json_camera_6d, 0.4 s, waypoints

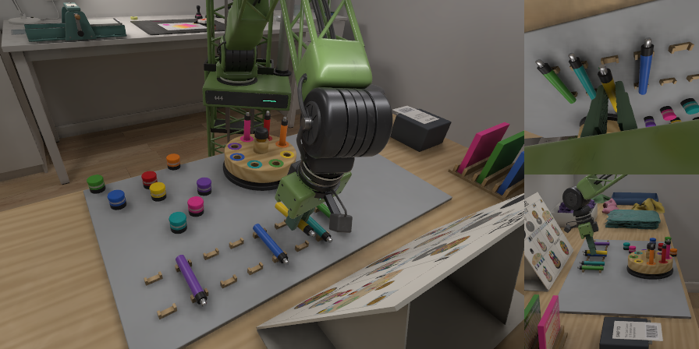R 61 91 577, -17 64 75, -81 34 -48, 14. Base. Camera 442, 6 -82 -57
{"arm": {"position": [0.061, 0.091, 0.577], "rotation": [0.567, 0.684, -0.459, -0.805, 0.343, -0.484], "gripper": 0.014}, "base": [0.000, 0.000, 0.000]}

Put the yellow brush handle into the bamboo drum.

{"arm": {"position": [0.066, 0.047, 0.596], "rotation": [0.812, 0.378, -0.444, -0.575, 0.644, -0.505], "gripper": 0.000}, "base": [0.000, 0.000, 0.000]}
